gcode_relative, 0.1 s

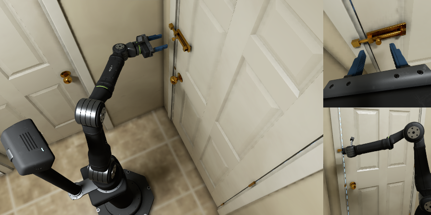R 540 409 1260, 99 0 -15, 0 -100 0, 60. Camera 162 -429 2425, 17 39 -90, 91 -42 -1

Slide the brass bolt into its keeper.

G91 G1 X-17.1 Y-0.3 Z3.0
